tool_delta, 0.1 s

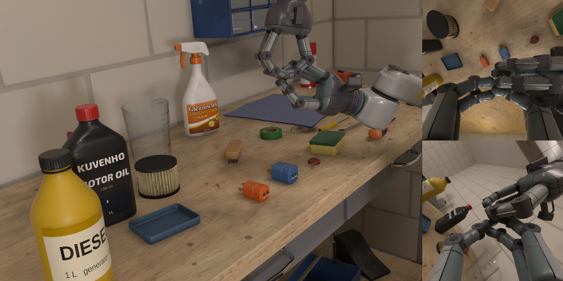R 132 180 898, -87 -42 -25, 22 -80 56, 0, tips 0 -10 145, 12 12 146, -12 -6 141. L 125 175 872, -17 97 -18, 93 22 29, 0, tips 0 7 129, 12 -5 130, -12 -4 129. Camera 1298, -3 31 95, 100 9 0

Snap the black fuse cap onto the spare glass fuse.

R500500500500500500500t500519491i500475487m500495496 L499500500502499500500t500498499i500502499m500500500
